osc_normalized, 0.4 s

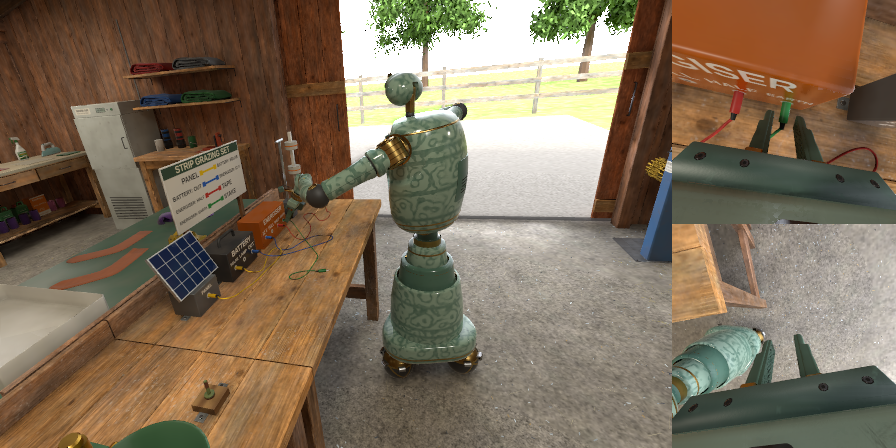R 313 -458 167, 22 7 -97, 30 -95 0, 28. L 612 235 54, 48 13 -87, 25 -97 0, 28. Base. Camera -398 1435 669, 48 -78 -40, -87 -49 -9

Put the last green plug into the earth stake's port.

[0.000, 0.000, 0.000, 0.000, 0.000, 0.000, 0.48, -0.056, -0.012, 0.100, 0.002, 0.001, -0.004, 0.48, 0.000, 0.000, 0.000]
